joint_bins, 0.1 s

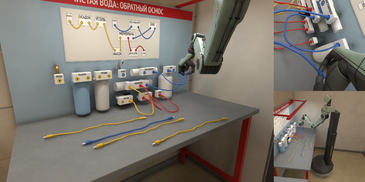R joints 58 36 85 16 -97 -71, 452 -537 220, -19 -35 -92, 95 17 -26, 1, tips 21 41 128, 24 68 130, 8 54 76, -14 52 67. Torso joints 724. Base. Camera -41 609 396, 64 -73 -24, -76 -65 -1

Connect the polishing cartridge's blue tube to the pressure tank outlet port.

130 133 120 138 124 103 0 128 128 128 128 128 128 128 128 128 128 128 128 128 128 128 128
